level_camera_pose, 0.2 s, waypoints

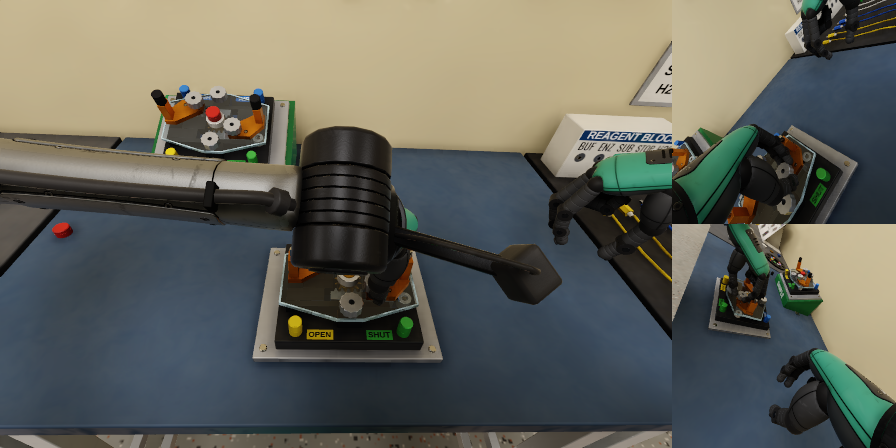R 319 273 278, -1 100 0, -82 -1 57, 33, tips 15 23 124, 23 71 125, 7 71 125, -10 40 66, -21 39 60. L 68 304 228, 2 100 2, -39 3 -92, 17, tips 19 -31 124, 23 -58 124, 6 -66 126, -10 -43 56, -22 -42 51. Base. Head -16 32. Camera 380, 4 68 73, 100 -5 0
R580568320499600500418499557033t500500500i500500500m500500500r500500500l500500500 L517576307502600502461503408017t500500500i500500500m500500500r500500500l500500500 B500500500 E500500

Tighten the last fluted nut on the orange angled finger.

Ri500499500 L516576307501600502467502405019t499502500i500498500m500499500l501501500 E499500
